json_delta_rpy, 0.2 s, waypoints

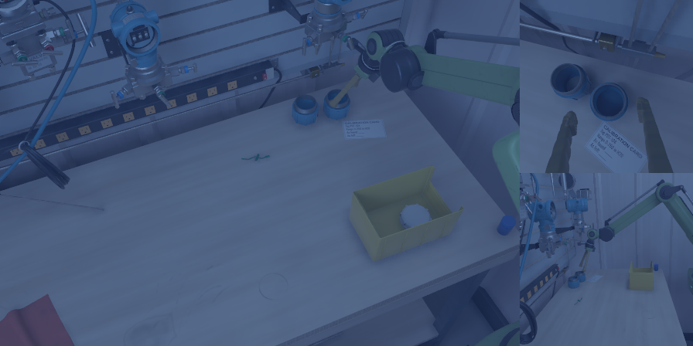R 921 56 102, 35 18 -92, 48 -88 1, 96. Camera -78 700 1258, 57 -21 -80, -38 -93 -3

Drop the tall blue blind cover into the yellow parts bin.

{"arm": {"position": {"x": 8.9, "y": 0.6, "z": -19.9}, "rotation": {"roll": 0.3, "pitch": 0.1, "yaw": -4.0}}}
